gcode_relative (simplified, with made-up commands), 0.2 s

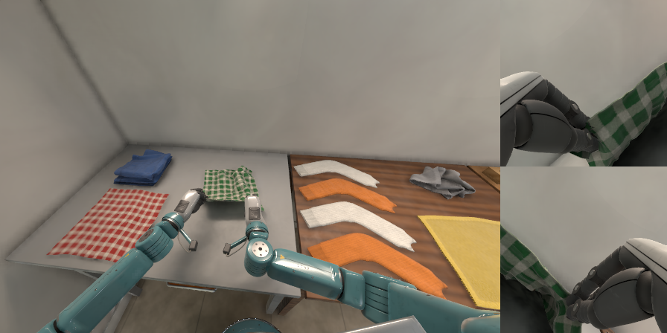R 489 -69 889, 66 -9 -74, 73 -11 67, 0, tips 15 43 125, 22 52 126, 4 46 125. L 535 105 887, 60 -30 -74, -68 29 -67, 0, tips 14 -46 125, 22 -52 126, 5 -52 126. Base. Head -9 43. Camera 136 -12 1411, 72 -11 -68, -15 -99 0

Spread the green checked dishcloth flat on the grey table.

T1 G91 G1 X-11.2 Y3.6 Z-7.1 A0.0 B0.0 C0.0 S0.1
T2 G91 G1 X-12.6 Y2.9 Z-6.7
